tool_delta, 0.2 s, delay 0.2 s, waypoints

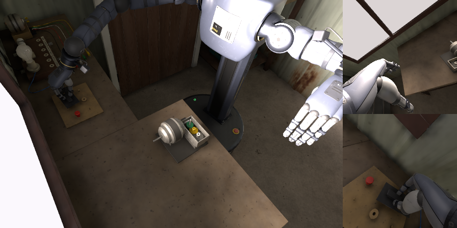R -404 781 641, -1 100 0, -75 0 -66, 6, tips 15 31 125, 16 60 126, 6 44 65, -10 41 58, -21 40 53. L 357 481 336, 0 100 0, 71 0 71, 96, tips 15 12 123, 21 -106 124, 4 -106 125, -13 -107 122, -28 -104 102. Base. Camera 1652, 4 81 58, 100 -5 0

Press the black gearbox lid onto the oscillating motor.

R500500470500500498494t501509498i502492497m500501498r500500500l500500499 L500501501 B500500500
